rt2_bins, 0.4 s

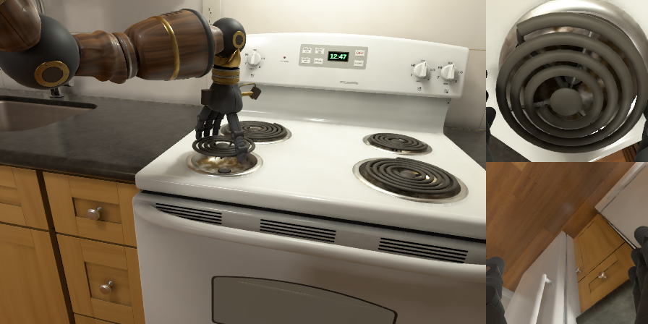R 699 -237 200, 0 0 -100, 0 100 0, 126, tips 0 -75 145, 23 74 147, 0 74 147, -23 74 147. L 538 532 41, -1 5 -100, 0 -100 -5, 126, tips 0 86 139, 23 -82 141, 0 -85 140, -23 -82 141. Camera 195 -93 294, 50 78 -38, 85 -53 3

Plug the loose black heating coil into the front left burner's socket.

0 128 128 128 128 128 128 0 128 128 128 128 128 128 128 128 128 128 128 128 130 125 123 128 128 128 0 128 128 128 128 128 128 128 129 128 128 128 128
